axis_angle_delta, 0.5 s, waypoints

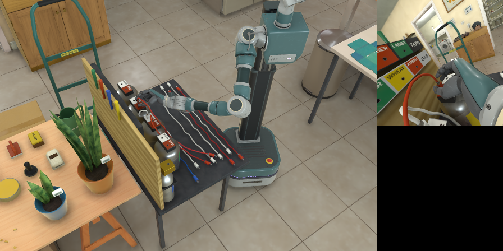R 168 -718 937, 27 -92 -27, -91 -34 24, 22, tips 16 28 125, 24 65 126, 6 65 125, -10 41 59, -22 41 54. Base. Camera 1501 -564 2334, -64 5 -77, 7 100 1

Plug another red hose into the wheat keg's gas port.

position: 0.2 -0.2 0.8; rotation: 0.23 0.97 -0.12 6.3; gripper: 2.0; thumb: -0.1 0.3 0.0; index: 0.0 0.0 0.0; middle: 0.0 -0.1 0.0; ring: 0.0 -0.1 0.6; little: 0.1 -0.1 0.6
base: 0.0 0.0 0.0
